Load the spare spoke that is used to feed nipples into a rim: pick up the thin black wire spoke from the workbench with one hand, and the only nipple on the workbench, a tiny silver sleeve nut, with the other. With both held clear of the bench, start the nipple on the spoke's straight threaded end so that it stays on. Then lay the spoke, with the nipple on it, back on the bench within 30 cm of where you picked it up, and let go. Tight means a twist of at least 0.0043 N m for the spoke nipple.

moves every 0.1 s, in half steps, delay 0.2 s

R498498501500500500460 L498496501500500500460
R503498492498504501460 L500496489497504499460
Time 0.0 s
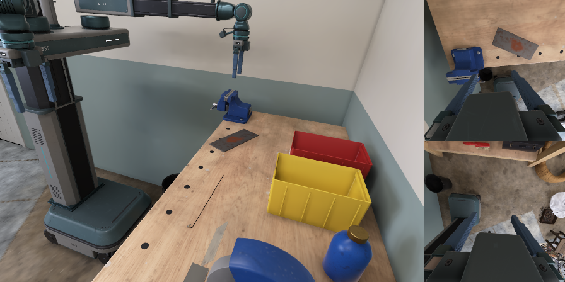C529 R385562403500600500466500406080e373500425 L530562520500600500466500406080e507500529

R514498480495512504460 L501496470496512500460
R527496459490524508500 L501496442489524500500
R540496437485536512500 L501496414484534498460
R551494428483542511460 L498494397481540497469
R557490426480542510500 L496492392481540497500
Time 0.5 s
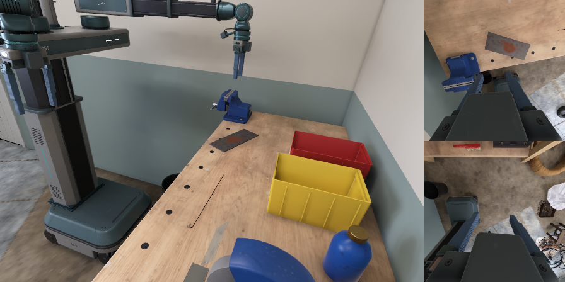C529 R390562394493600494450491414058e382500419 L530562507500600492450493414040e507500522

R560488429478542509500 L494490391481540495500
R564486434474542506500 L493490393481540495500
R568484437474542504500 L489488395481540495500
R570482438473540502500 L485486396480538493500
R575480440472538500500 L482484395480538493500
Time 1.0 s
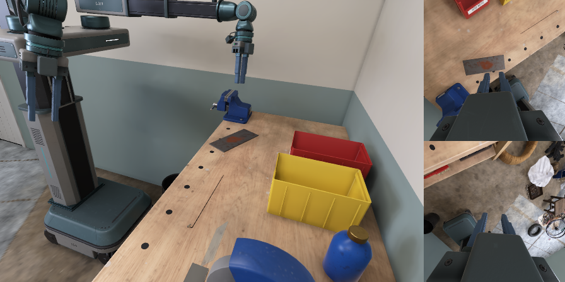C529 R408560374479595478422471445032e405500407 L529561477497597476421483441021e508500504

R579478443471538496500 L481482396480538493500
R582476446470536495500 L480482398479536491500
R585474449469536493500 L475480398479536491500
R588472455468534489500 L474480401481534490500
R589472459468532489500 L472478401481532490500
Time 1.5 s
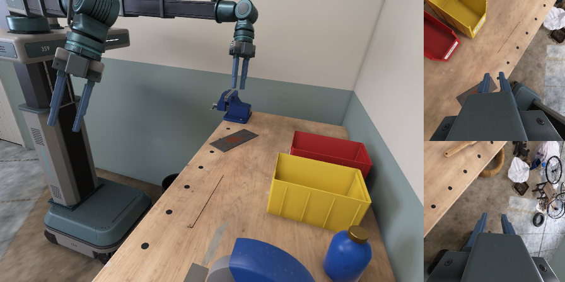C529 R430555357470587462408463486032e432500399 L523557447493591460404482477021e506500487

R590470462467530487500 L469478405479532491500
R594470465466528485500 L468476407479532491500
R596468471467526483500 L467476410481530490500
R596466475467526483500 L466474412480528488500
R589468480469524482500 L466474419481526490500
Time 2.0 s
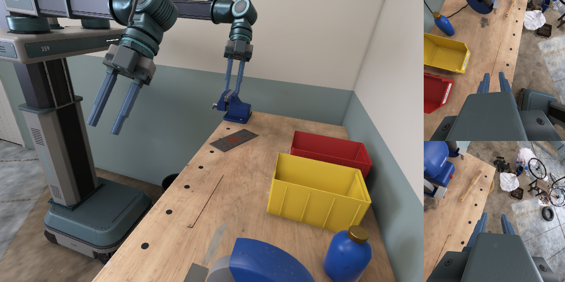C529 R456548345467576445406475523032e458500397 L514552420486584447401490510021e503500469

R580470486474518482500 L471476432484522491500
R561476491480512486500 L476480449486516492500
R538482498487508490500 L484486470491510495500
R517488500493504494500 L490490487497506497500
R504492500 L495492498
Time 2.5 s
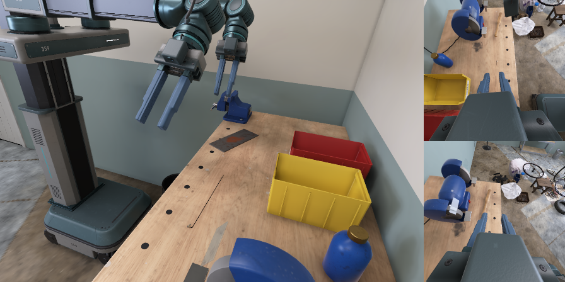C529 R476542341467567434409495541032e477500398 L507548403482577439404500528021e500500458

hold
hold
L499494503500500500500
R499494503
hold
R498492505 L498494505
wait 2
